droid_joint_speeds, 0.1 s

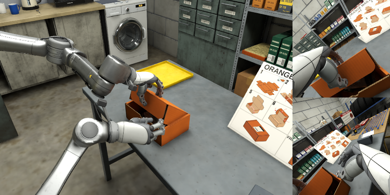R joints 7 25 -22 118 -24 -57 127, 652 -259 161, 81 47 -35, 51 -86 0, 20, tips 16 32 134, 25 69 135, 7 69 136, -11 43 71. L joints 72 10 -74 80 21 -90 95, 724 -111 148, 22 4 -98, -96 -19 -22, 54, tips 13 -15 134, 26 -85 135, 7 -86 135, -11 -45 65. Torso joints 726. Base. Camera 352 -799 667, 38 75 -55, 89 -46 -3

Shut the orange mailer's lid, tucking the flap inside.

[0.00, 0.00, 0.00, 0.00, 0.00, 0.00, 0.00, 0.81, 0.000, 0.000, 0.000, 0.000, 0.000, 0.000, 0.000, 0.000, 0.000, 0.000, 0.000, 0.000, -0.10, -0.04, -0.28, 0.08, -0.49, -0.09, 0.25, 0.62, 0.000, 0.000, 0.000, 0.010, -0.010, 0.000, -0.007, -0.010, 0.000, 0.000, 0.000, 0.000, 0.000, 0.000, 0.000, 0.00]
